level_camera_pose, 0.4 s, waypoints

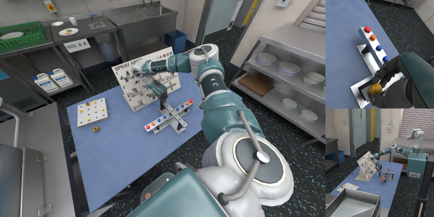R -11 535 472, 3 100 1, 93 -2 -38, 16, tips 14 30 125, 24 61 126, 6 61 125, -10 43 56, -22 42 51. Base. Head -35 54. Camera 651, 0 82 58, 100 0 0
R497634368503600501593498462016t500500500i500500500m500500500r500500500l500500500 B500500500 E500500

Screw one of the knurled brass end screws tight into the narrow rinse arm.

R497634369502600498532498405001t502512497i499492497m499496499l501500500 E503499
